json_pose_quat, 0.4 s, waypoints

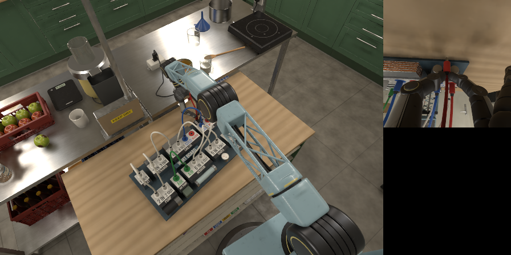R 827 -26 66, -59 -14 -80, 24 -97 0, 3, tips 0 -15 176, 30 123 158, 0 12 178, -30 123 158. Base. Camera 121 306 1087, 51 -22 -83, -48 -87 -7
{"arm": {"position": [0.827, -0.026, 0.066], "rotation": [0.037, 0.941, 0.116, -0.317], "gripper": 0.003, "thumb": [0.000, -0.015, 0.176], "index": [0.030, 0.123, 0.158], "middle": [0.000, 0.012, 0.178], "ring": [-0.030, 0.123, 0.158]}, "base": [0.000, 0.000, 0.000]}

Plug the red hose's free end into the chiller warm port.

{"arm": {"position": [0.827, -0.025, 0.100], "gripper": 0.000, "thumb": [0.000, 0.017, 0.157], "index": [0.030, 0.110, 0.168], "middle": [0.000, -0.036, 0.144], "ring": [-0.030, 0.111, 0.168]}}
